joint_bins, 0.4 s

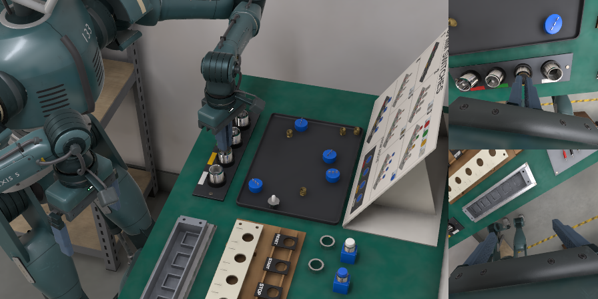R joints 107 59 -84 116 108 -104 60, 379 -243 240, 0 0 -100, 0 -100 0, 110. L joints 63 55 -69 130 77 -98 67, 342 200 65, 1 0 -100, -6 -100 0, 7. Torso joints 388. Base. Camera 1076 -783 1195, -44 58 -68, 82 57 -4

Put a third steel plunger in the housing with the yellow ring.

128 128 128 128 128 128 128 255 124 128 126 127 123 131 127 18 128 128 128 128
